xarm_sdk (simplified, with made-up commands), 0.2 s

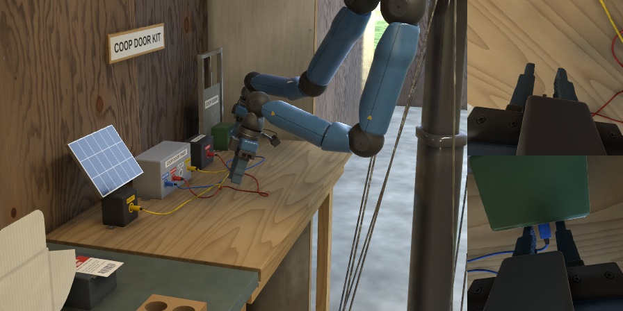R 436 -680 55, 28 -13 -95, -40 -92 1, 30. L 494 37 108, 31 3 -95, 12 -99 0, 30. Base. Camera 627 2016 732, -6 -96 -27, -100 7 -1
right.set_servo_cartesian([435.8, -680.4, 55.3, 179.7, -18.0, -23.3])
right.set_gripper_position(270)
left.set_servo_cartesian([494.1, 36.7, 108.0, 179.7, -18.0, 6.9])
left.set_gripper_position(270)
base.move(0.0, 0.0, 0.0)

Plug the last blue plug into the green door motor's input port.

right.set_servo_cartesian([435.1, -679.9, 57.5, 179.6, -18.0, -23.3])
left.set_servo_cartesian([493.8, 36.9, 108.1, 179.7, -18.0, 6.9])
base.move(0.0, 0.1, 0.0)
